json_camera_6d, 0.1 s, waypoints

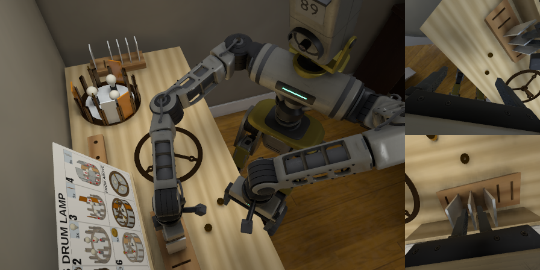R -91 281 838, -3 58 82, 36 77 -53, 22. L 118 207 746, -4 58 81, -83 -47 30, 110. Base. Camera 969, 4 -58 -81
{"right": {"position": [-0.091, 0.281, 0.838], "rotation": [0.933, -0.274, 0.233, 0.358, 0.770, -0.528], "gripper": 0.022}, "left": {"position": [0.118, 0.207, 0.746], "rotation": [-0.554, 0.666, -0.499, -0.832, -0.469, 0.297], "gripper": 0.110}, "base": [0.000, 0.000, 0.000]}

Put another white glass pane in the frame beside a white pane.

{"right": {"position": [-0.091, 0.280, 0.837], "rotation": [0.936, -0.265, 0.231, 0.350, 0.767, -0.537], "gripper": 0.000}, "left": {"position": [0.118, 0.207, 0.746], "rotation": [-0.554, 0.667, -0.499, -0.832, -0.469, 0.297], "gripper": 0.110}, "base": [0.000, 0.000, -0.001]}
